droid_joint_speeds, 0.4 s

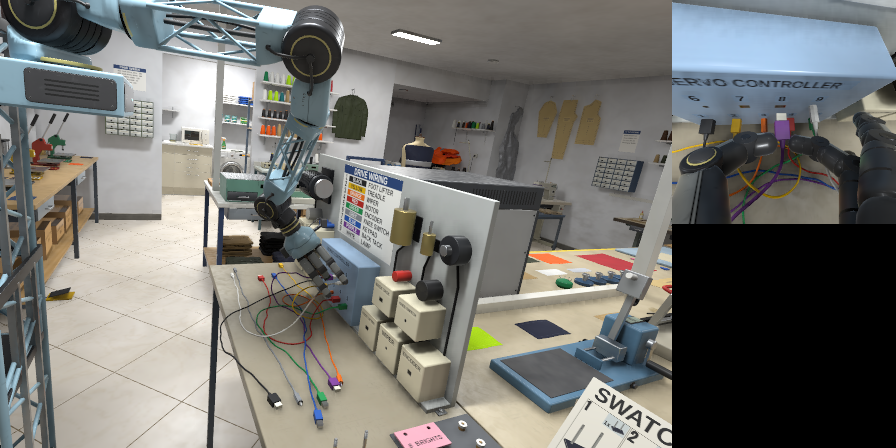R joints 28 86 34 112 22 -60 38, 700 10 131, 61 -15 -78, -11 -99 11, 12, tips 0 -20 158, 30 98 175, 0 15 160, -30 95 176. Torso joints 947. Base. Camera 230 -982 565, 43 87 -24, 90 -41 11

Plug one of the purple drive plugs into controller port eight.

[0.02, 0.01, 0.02, -0.05, -0.05, 0.05, 0.02, 1.00, 0.000, 0.000, 0.000, 0.000, 0.000, 0.000, 0.000, 0.000, 0.000, 0.000, 0.000, 0.000, 0.000, 0.000, 0.000, 0.000]
